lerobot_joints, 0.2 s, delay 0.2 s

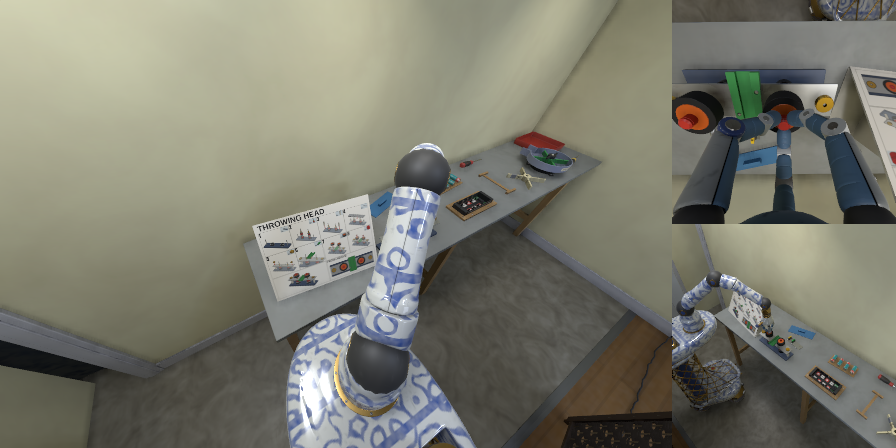R joints 46 44 -6 83 6 54 -114, 408 -415 145, 1 0 -100, 50 86 1, 11, tips 0 -12 146, 11 6 146, -14 8 146. Torso joints 580. Base. Camera 10 113 803, 59 -32 -74, -48 -88 0
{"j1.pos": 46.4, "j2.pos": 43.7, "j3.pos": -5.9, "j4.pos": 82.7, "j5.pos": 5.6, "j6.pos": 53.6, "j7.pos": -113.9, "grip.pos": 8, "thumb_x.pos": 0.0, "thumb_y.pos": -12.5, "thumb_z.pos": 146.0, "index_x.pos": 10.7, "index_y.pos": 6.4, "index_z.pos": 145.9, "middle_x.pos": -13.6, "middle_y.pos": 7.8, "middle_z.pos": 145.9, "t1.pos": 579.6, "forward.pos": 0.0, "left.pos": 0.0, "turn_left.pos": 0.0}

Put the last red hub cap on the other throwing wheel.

{"j1.pos": 46.4, "j2.pos": 44.0, "j3.pos": -5.9, "j4.pos": 83.0, "j5.pos": 5.6, "j6.pos": 53.1, "j7.pos": -113.9, "grip.pos": 0, "thumb_x.pos": 0.0, "thumb_y.pos": -7.0, "thumb_z.pos": 143.2, "index_x.pos": 3.3, "index_y.pos": 1.8, "index_z.pos": 141.8, "middle_x.pos": -4.9, "middle_y.pos": 3.4, "middle_z.pos": 141.9, "t1.pos": 579.6, "forward.pos": 0.0, "left.pos": 0.0, "turn_left.pos": 0.0}
